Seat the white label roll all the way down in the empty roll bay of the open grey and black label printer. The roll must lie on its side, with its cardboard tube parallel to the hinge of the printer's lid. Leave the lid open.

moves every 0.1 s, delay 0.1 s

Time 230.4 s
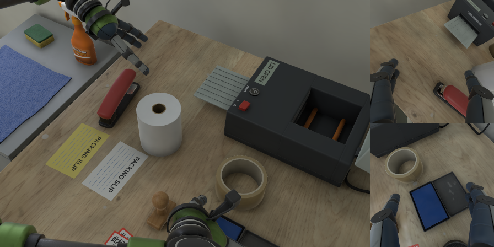C550 R517673334548579538560502420126t500425646i512574647m488574647e416612306 L473673448569572492514476404126t500575645i512426647m488426647e369615415

R499499500 L499499500
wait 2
Re500505500 Le500505500
Re499508500 Le499508499
R499499500e498512500 Le498512498
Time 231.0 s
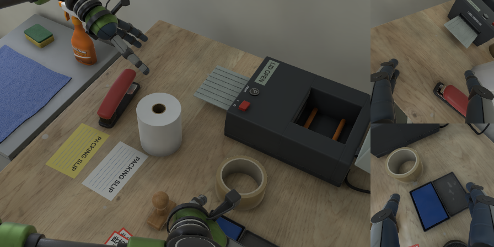C550 R517673334548579538560502420126t500425646i512574647m488574647e416613306 L473673448569572492514476404126t500575645i512426647m488426647e369615415

Re498514500 Le498514498
Re498516500 Le498516498
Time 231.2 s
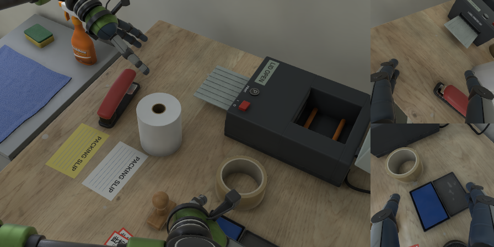C550 R517673334548579538560502420126t500425646i512574647m488574647e416614306 L473673448569572492514476404126t500575645i512426647m488426647e368617414

Re498519500 Le498518498
Re498521500 L499498500e498521498
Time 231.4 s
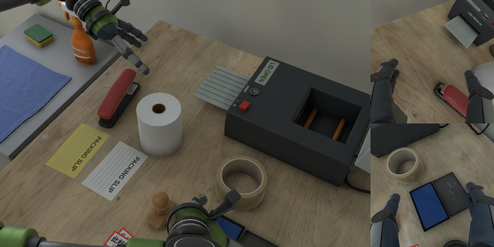C550 R517673334548579538560502420126t500425646i512574647m488574647e415617306 L473673448569572492514476404126t500575645i512426647m488426647e368619414

Re499523500 Le498523498
R499498500e499525500 Le498525498
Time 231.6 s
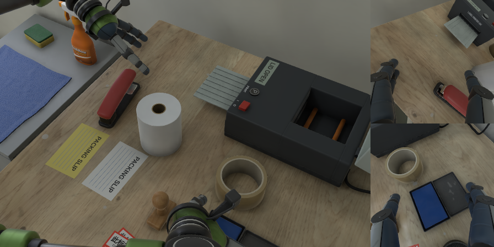C550 R517673334548579538560502420126t500425646i512574647m488574647e415620306 L473673448569572492514476404126t500575645i512426647m488426647e368622413

Re500526500 Le498526499
Re500527500 Le499527499
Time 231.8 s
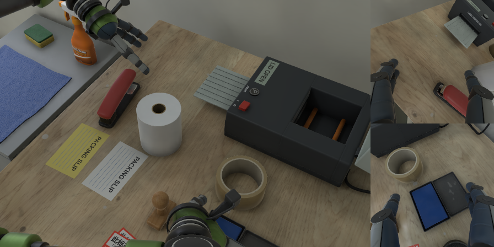C550 R517673334548579538560502420126t500425646i512574647m488574647e415624306 L473673448569572492514476404126t500575645i512426647m488426647e367626413

Re501527500 Le499527499
Re502527500 Le500527500
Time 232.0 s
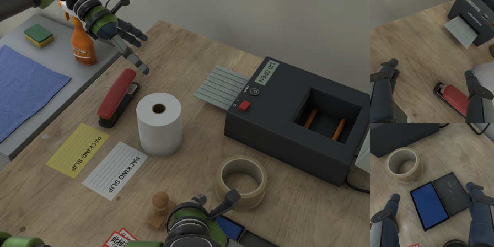C550 R517673334548579538560502420126t500425646i512574647m488574647e414628306 L473673448569572493514476404126t500575645i512426647m488426647e367630413

Re503527500 Le501527500
Re503527500 Le501528501
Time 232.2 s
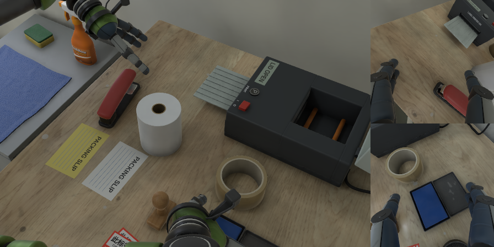C550 R517673334548579538560502420126t500425646i512574647m488574647e414633306 L473673448569572493514477404126t500575645i512426647m488426647e367635413

Re504527500 Le502528501
Re505527500 Le502528502
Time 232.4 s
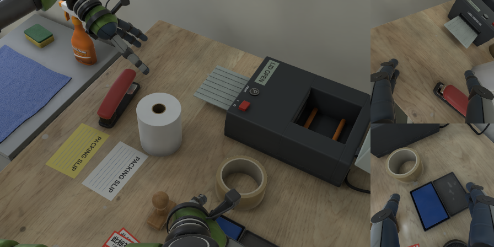C550 R517673334548579538560502420126t500425646i512574647m488574647e415637306 L473673448569572492514476404126t500575645i512426647m488426647e367639413

Re505527500 Le503528502
Re506527500 Le503528503
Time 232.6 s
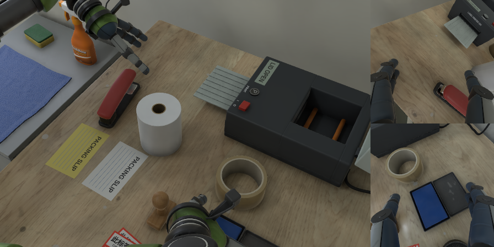C550 R517673334548579538560502420126t500425646i512574647m488574647e415642306 L473673448569572493514477404126t500575645i512426647m488426647e367644413

Re506527499 Le504528503
R499500499e507526499 Le504528504
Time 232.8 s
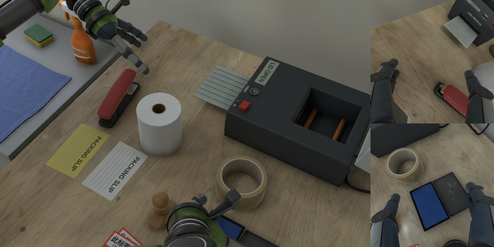C550 R517673334548579538560502420126t500425646i512574647m488574647e416646306 L473673448569572493514477404126t500575645i512426647m488426647e367648413

Re508526499 Le505528504
Re508525499 Le505527505
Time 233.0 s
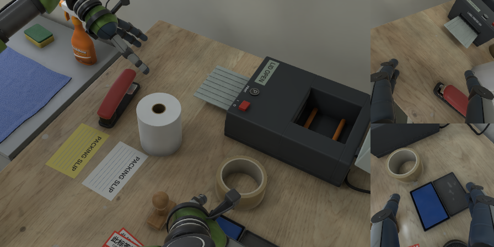C550 R517673334548579538560502420126t500425646i512574647m488574647e417650306 L473673448569572493514477404126t500575645i512426647m488426647e368653414

Re508522500 L500500500e505524504
Re507518500 Le505519504
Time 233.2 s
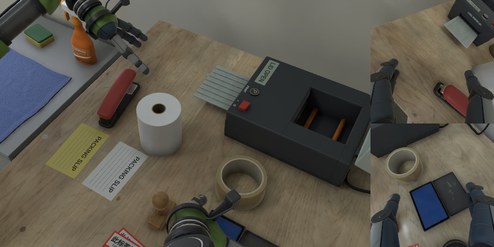C550 R517673334548579538560502420126t500425646i512574647m488574647e418654305 L473673448569572493514476404126t500575645i512426647m488426647e368657414

R499500500e505514500 Le504515503
Re504511500 Le503512503
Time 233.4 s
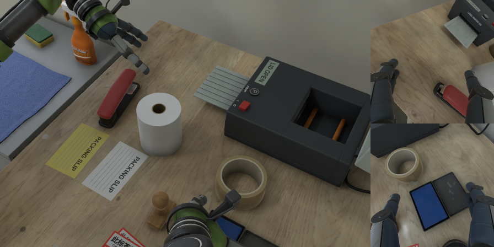C550 R517673334548579538560502420126t500425646i512574647m488574647e419658305 L473673448569572493514476404126t500575645i512426647m488426647e369661415

L499501499
Re503506500 Le501507501
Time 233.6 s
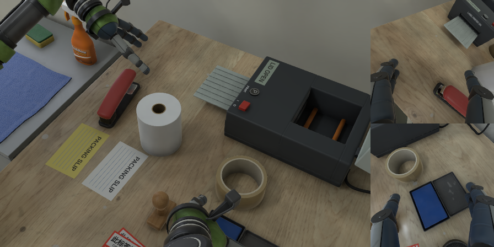C550 R517673334548579538560502420126t500425646i512574647m488574647e420660305 L473673448569572492514476404126t500575645i512426647m488426647e370663415

hold
L499500500
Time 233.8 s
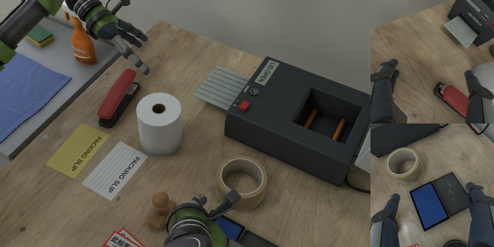C550 R517673334548579538560502420126t500425646i512574647m488574647e420661305 L473673448569572492514476404126t500575645i512426647m488426647e370664416

R499500500
hold
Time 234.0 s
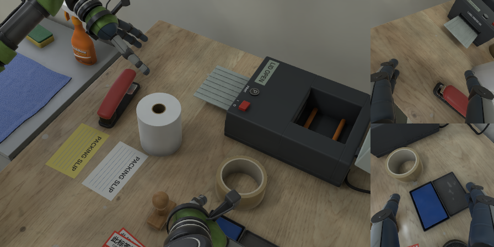C550 R517673334548579538560502420126t500425646i512574647m488574647e420661305 L473673447569572492514476404126t500575645i512426647m488426647e370665416

hold
L500492495500501500500
L502484490499503501500
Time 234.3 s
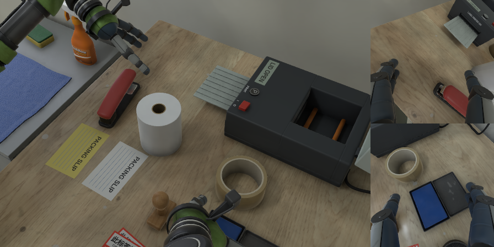C550 R517673334548579538560502420126t500425646i512574647m488574647e420661305 L473673448569572492514476404126t500575645i512426647m488426647e370665416

L506474483498507502500
L510468478498510504500
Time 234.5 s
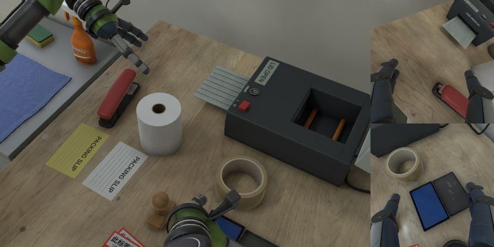C550 R517673334548579538560502420126t500425646i512574647m488574647e420661305 L474671446568572492513476404126t500575645i512426647m488426647e371665416

L514464470498514505500
L516462462498515505500
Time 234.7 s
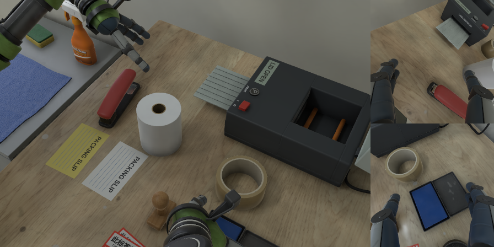C550 R517673334548579538560502420126t500425646i512574647m488574647e420661305 L475667443567574487509475404126t500575645i512426647m488426647e374665418

L515464455500516504500
L512468449501515503500
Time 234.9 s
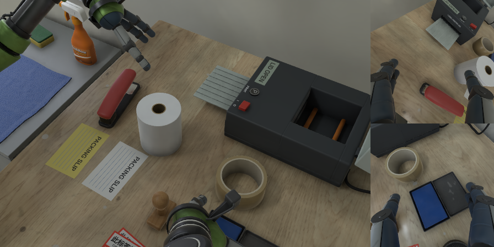C550 R517674334548579538560502420126t500425646i512574647m488574647e420661305 L478661437563575482502475403126t500575645i512426647m488426647e379664422

L508474444503514501500
L504481441505512499500
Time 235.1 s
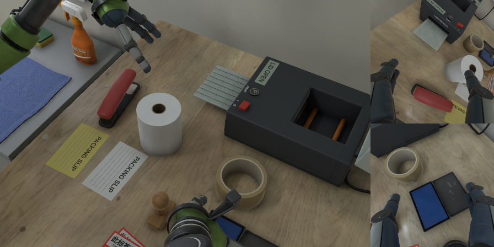C550 R517674334548579538560502420126t500425646i512574647m488574647e420661305 L480655429560577477494475403126t500575645i512426647m488426647e384663423

R499499500 L498491440508512496500
L492500443510511493500
